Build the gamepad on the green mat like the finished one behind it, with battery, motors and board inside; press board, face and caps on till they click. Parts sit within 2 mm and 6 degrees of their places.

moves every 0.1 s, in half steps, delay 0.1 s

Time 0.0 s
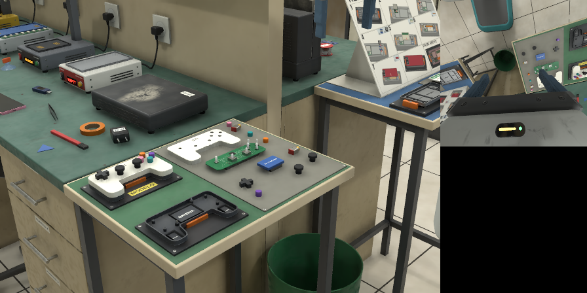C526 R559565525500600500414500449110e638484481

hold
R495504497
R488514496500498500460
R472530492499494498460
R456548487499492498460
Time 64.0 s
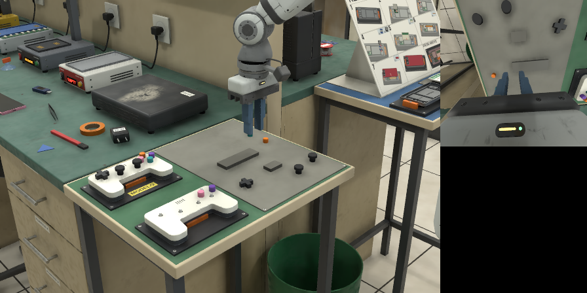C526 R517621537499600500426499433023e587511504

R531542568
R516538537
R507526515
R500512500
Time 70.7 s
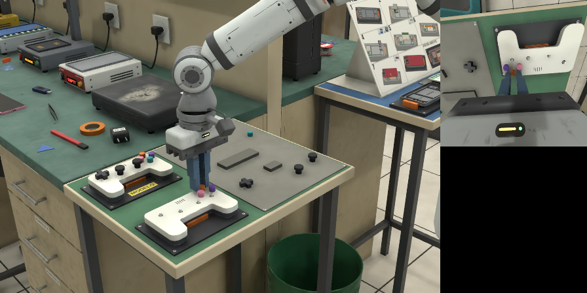C526 R486626481500600500426500433012e569525478

hold
hold
R501496502500500500510
R500496500500500500505
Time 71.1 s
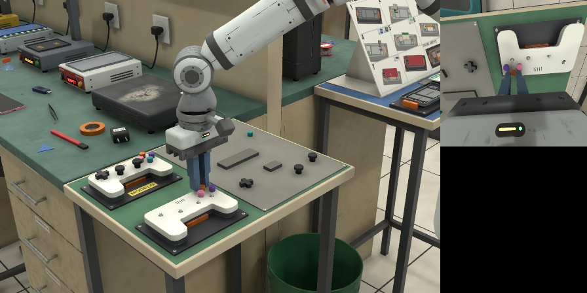C526 R486626481500600500426500433012e569525478

hold
hold
R500500500
hold
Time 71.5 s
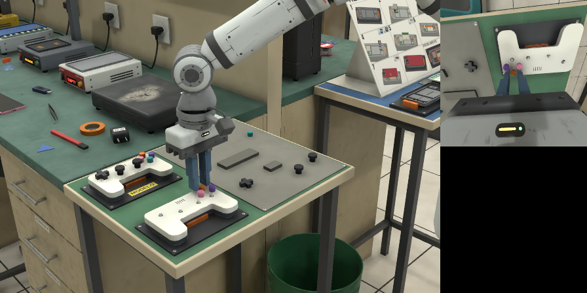C526 R486626481500600500426500433017e569525478

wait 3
R501484504
R505470509500500500506
R512466530
R523476556
R533486586
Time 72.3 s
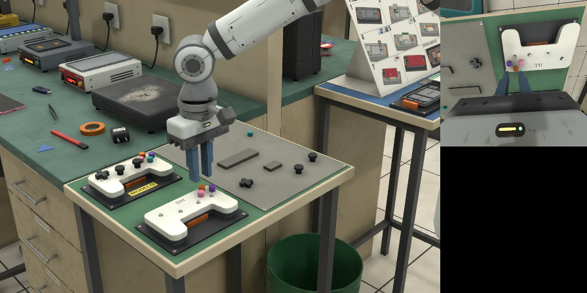C526 R488621485500600500426500433023e572521481

R541494604
R546500613
R545500616
R545500616
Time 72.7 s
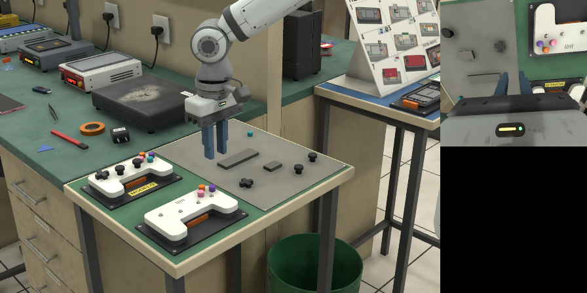C526 R496620507499600500426499433023e577517491

R545500616
R545500616
R547502615
R545510611
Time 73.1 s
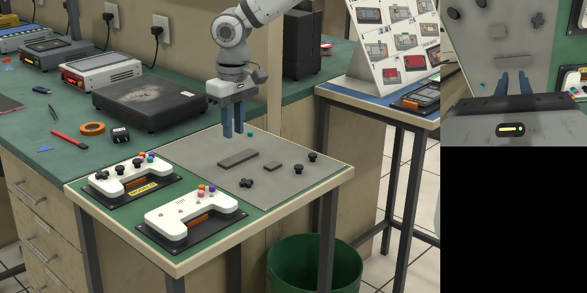C526 R505620531499600500426499433023e582516503

R541520604
R532534582
R523540558
R512534530
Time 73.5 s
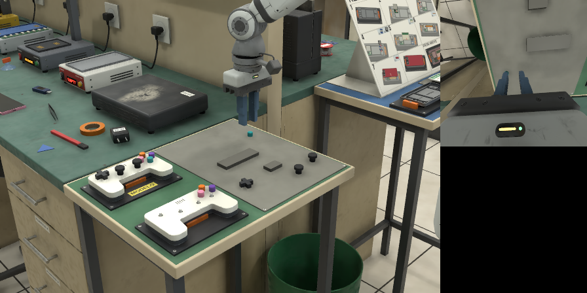C526 R513625551500600500426500433023e583520513

R504522511
R500510500
hold
hold
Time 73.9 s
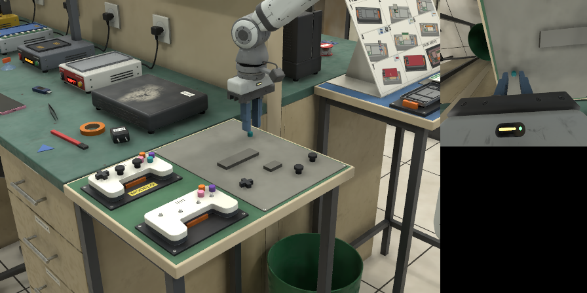C526 R514629554500600500426500433023e582521514

R500500500
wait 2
R500506500
R500514500
R500518500
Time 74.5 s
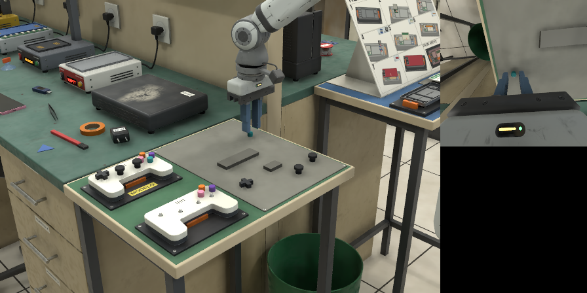C526 R514631554500600500426500433023e582522514

R500514500
R502510499
R502506499
hold
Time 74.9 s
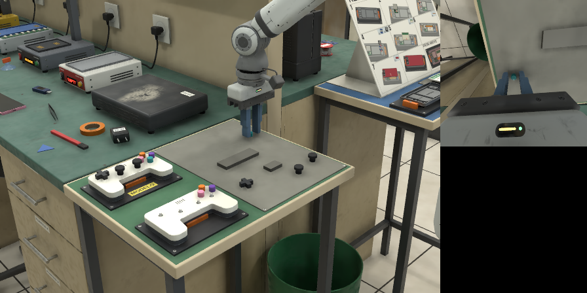C526 R514633554500600500426500433023e581523515

hold
R500500500500500500484
hold
hold
hold
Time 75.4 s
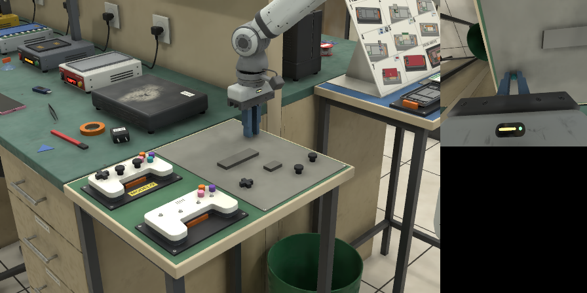C526 R514633554500600500426500433012e581523515

hold
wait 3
R498484494
R495464485
R489442460
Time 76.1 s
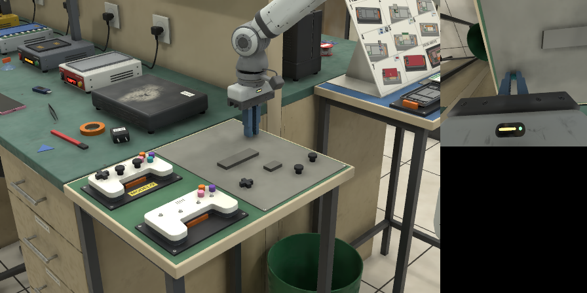C526 R514631553500600500426500433012e582521513

R482432432
R474446403
R470470385
R468490378
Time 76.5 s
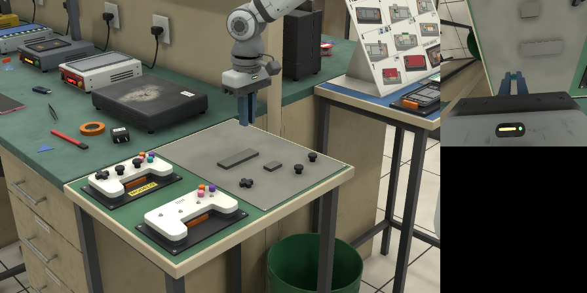C526 R510620537499600501426500433012e583514503

R465496377
R465498377
R465500377
R467500376
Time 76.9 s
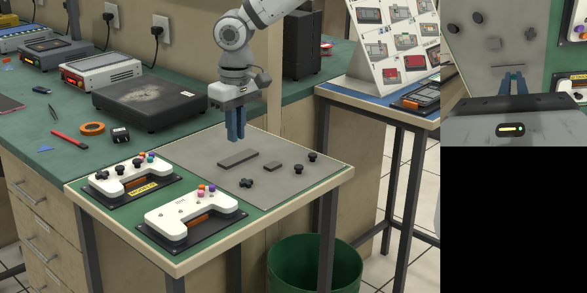C526 R502619512500600501426500433012e580514490

R467500376
R466500379
R469502386
R474510408
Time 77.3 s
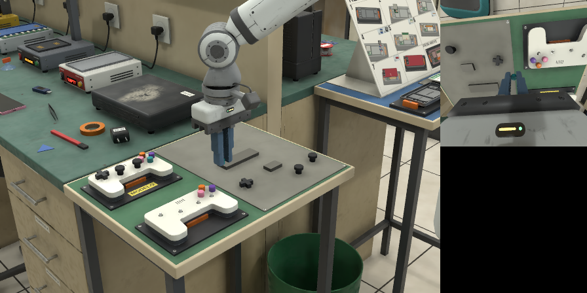C526 R496619486500600501426500433012e576516478

R482520434
R491522467
R498520488
R499512498
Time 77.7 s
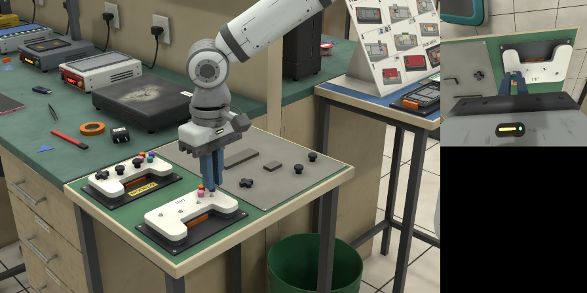C526 R492623474500600500426500433012e573519474

R500506500
hold
hold
hold
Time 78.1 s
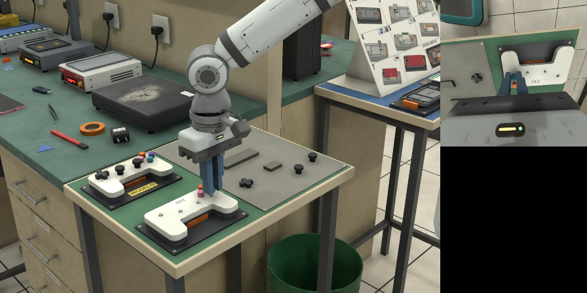C526 R492624474500600500426500433012e573519474

hold
R500500500
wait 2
R500502500
R500504500
R500508500
R502508499
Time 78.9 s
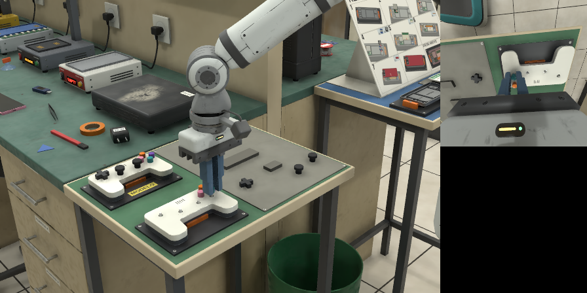C526 R492625474500600500426500433012e573520474

R502508499
R500506500
hold
hold
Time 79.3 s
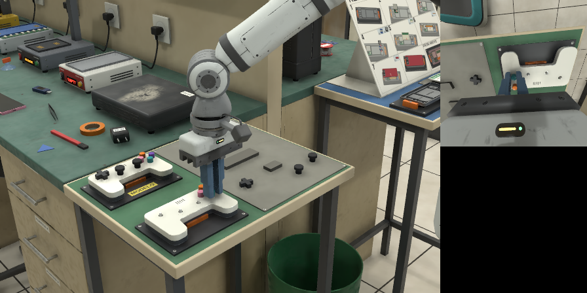C526 R492626474500600500426500433012e572520474

hold
R500508500
R500512500
R500516500
R500520500
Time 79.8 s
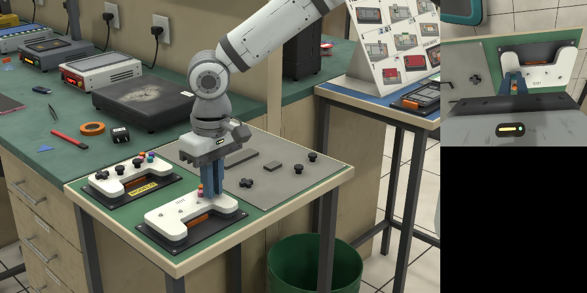C526 R492627474499600500426499433012e572520474

hold
hold
R500508500
R500500500
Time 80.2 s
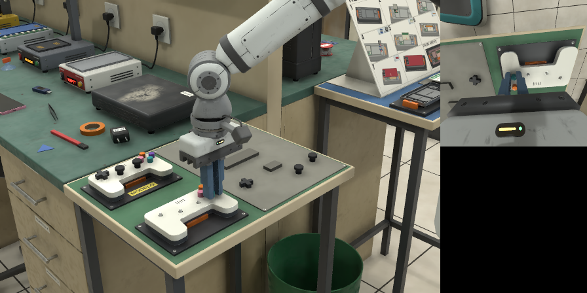C526 R492627474499600500426500433012e572520474

R500496500
hold
hold
R500496500500500500510
R500496500500500500505
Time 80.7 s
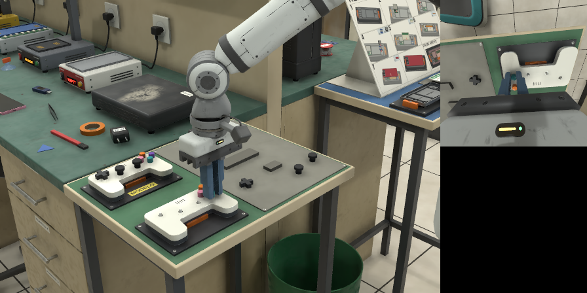C526 R492626474500600500426500433014e572520474

hold
hold
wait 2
R503486503500502500500
R507474508500504500521
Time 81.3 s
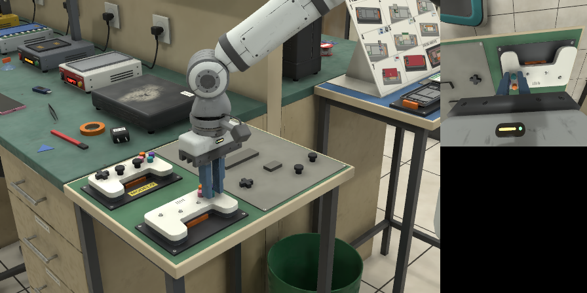C526 R492626474500600500426500433017e573520474

R522472528500510500500
R538484551500518500500
R554498573500526500500
R564510584500532500500
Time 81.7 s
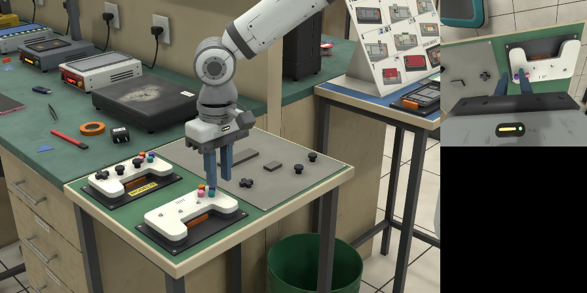C526 R498622481499600500420500440033e578514479

R556524574500528500500
R541534554500520500500
R521534527500510500500
R509526509
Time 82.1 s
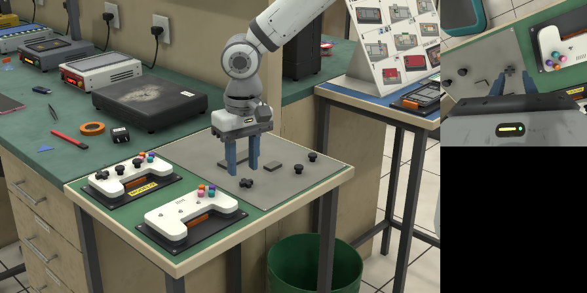C526 R508627495499600500410499455038e581512485

hold
R500504500
hold
hold
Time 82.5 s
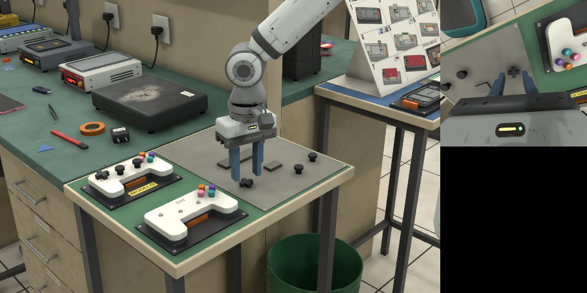C526 R509629496499600500410499456038e580512485

hold
R500506500
R498514501
R498518501
R500514500
R502510499
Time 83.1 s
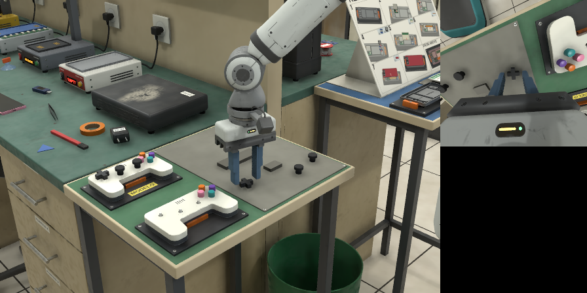C526 R508632496499600500410499456038e579514485

R500506500
hold
R500500500
R502500499500502500480
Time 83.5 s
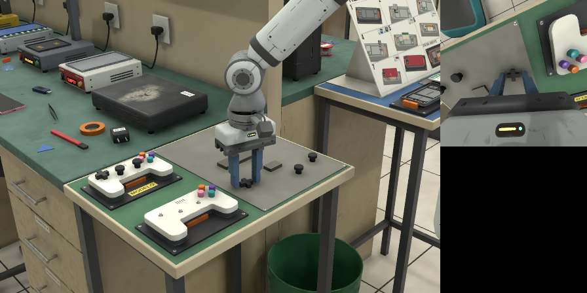C526 R508633496499600500410499456038e578514485

hold
hold
hold
hold
